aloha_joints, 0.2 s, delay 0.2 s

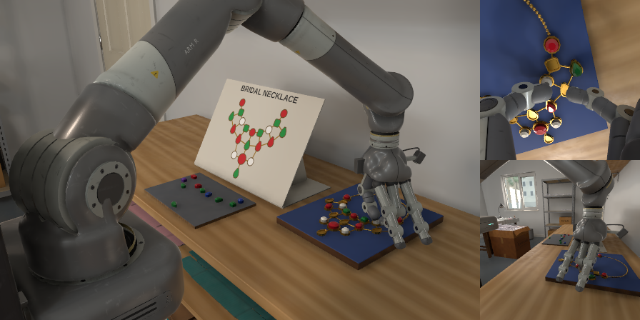R joints -18 52 -34 84 12 63 77, 683 -64 840, -3 -5 -100, -45 -89 6, 17, tips 0 -23 162, 30 122 160, 0 18 160, -30 124 157. Torso joints 725. Camera -101 -518 1324, 60 72 -36, 76 -65 -3
[-0.311, 0.912, -0.594, 1.471, 0.207, 1.101, 1.337, 0.11, 0.000, -0.023, 0.162, 0.030, 0.122, 0.160, 0.000, 0.018, 0.160, -0.030, 0.124, 0.157, 0.725]

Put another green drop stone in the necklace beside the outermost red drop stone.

[-0.480, 0.829, -0.629, 1.643, 0.242, 1.027, 1.492, 0.11, 0.000, -0.021, 0.158, 0.030, 0.126, 0.156, 0.000, 0.018, 0.160, -0.030, 0.124, 0.158, 0.726]
